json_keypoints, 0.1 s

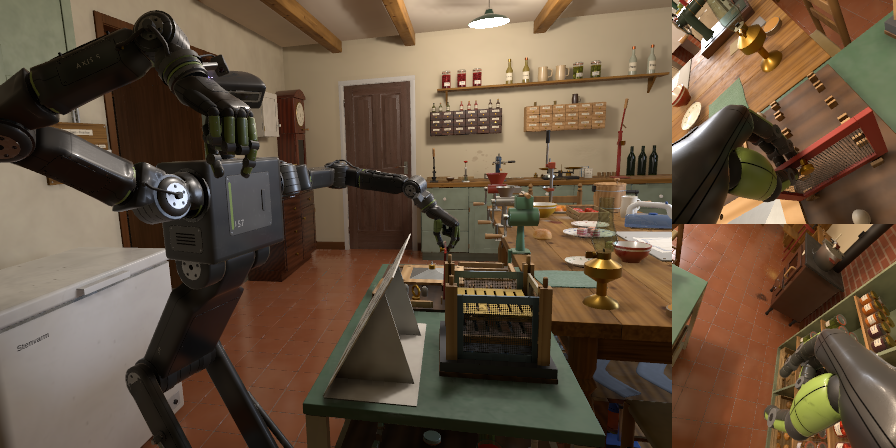R 375 -356 487, 0 0 -100, 100 0 0, 22, tips 15 21 124, 15 72 125, 6 43 74, -10 40 66, -21 39 60. L 437 554 173, -2 -1 -100, -97 -26 3, 2, tips 15 -37 124, 24 -54 125, 6 -54 125, -10 -40 58, -21 -40 53. Base. Camera 846 -871 514, -49 85 -17, 87 49 -4
{"right": {"points": [375.4, -356.3, 607.4, 354.4, -356.3, 487.4, 396.0, -356.3, 487.3], "thumb": [14.6, 21.1, 124.2], "index": [15.2, 72.0, 125.1], "middle": [6.0, 43.5, 74.4], "ring": [-10.0, 40.1, 65.9], "little": [-21.3, 39.3, 59.5]}, "left": {"points": [440.1, 555.4, 292.9, 426.9, 551.1, 173.3, 447.7, 556.7, 172.7], "thumb": [15.2, -37.3, 124.3], "index": [23.8, -54.1, 125.0], "middle": [5.9, -53.6, 125.5], "ring": [-9.6, -40.5, 58.5], "little": [-21.3, -40.1, 53.2]}, "base": [0.0, 0.0, 0.000]}

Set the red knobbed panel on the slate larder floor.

{"right": {"points": [375.3, -356.5, 607.4, 354.3, -356.4, 487.4, 395.8, -356.4, 487.3], "thumb": [14.8, 21.0, 124.2], "index": [15.0, 72.2, 125.1], "middle": [6.0, 43.5, 74.5], "ring": [-10.1, 40.1, 65.9], "little": [-21.0, 39.3, 59.7]}, "left": {"points": [439.7, 554.4, 333.8, 426.9, 550.2, 214.1, 446.4, 555.5, 213.5], "thumb": [16.3, -48.8, 120.4], "index": [23.0, -49.5, 123.9], "middle": [5.5, -47.0, 122.3], "ring": [-9.6, -41.3, 56.8], "little": [-21.1, -40.7, 52.2]}}
